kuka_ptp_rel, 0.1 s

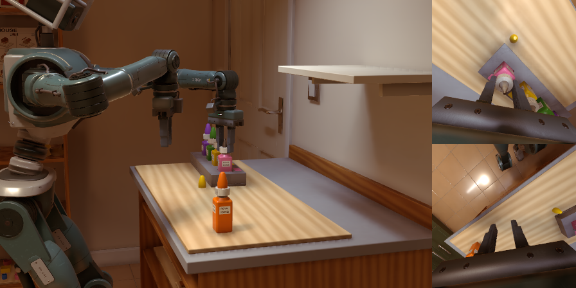R joints 90 65 -76 122 -83 101 -110, 372 -264 1050, 0 1 -100, 21 98 1, 31. L joints 89 0 -87 53 -92 91 -88, 557 -17 982, 0 0 -100, -63 78 0, 33. Torso joints 415. Base. Camera 357 -1782 1320, 9 98 -18, 100 -10 0

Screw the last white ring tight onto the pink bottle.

L: PTP_REL {A1 0.01, A2 0.20, A3 -0.03, A4 0.37, A5 0.01, A6 0.00, A7 -1.22}
L: GRIP(24.8)
